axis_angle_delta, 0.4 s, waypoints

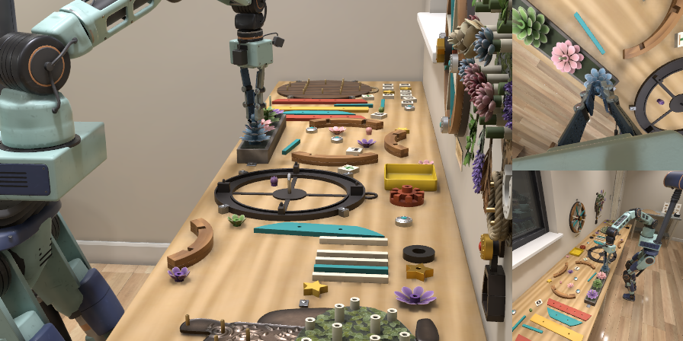R 337 615 924, 3 4 -100, 82 -57 0, 16. Base. Camera 645 -1358 1368, -15 95 -29, 99 15 -3

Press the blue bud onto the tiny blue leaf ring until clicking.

position: 0.0 0.0 0.0; rotation: 0.69 -0.70 -0.20 0.1; gripper: 3.0
base: 0.0 -0.1 0.0
